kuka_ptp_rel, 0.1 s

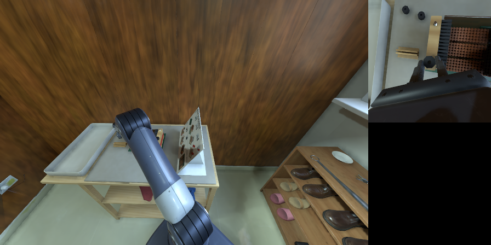R joints 6 57 60 -17 36 -148, 733 -113 932, 45 -23 -87, -45 -89 0, 30. Torso joints 527. Base. Camera 1 90 1566, 54 -58 -61, -73 -68 0

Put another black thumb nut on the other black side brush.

PTP_REL {A1 0.05, A2 -0.04, A3 0.08, A4 0.19, A5 -0.16, A6 -0.17}
GRIP(42.3)
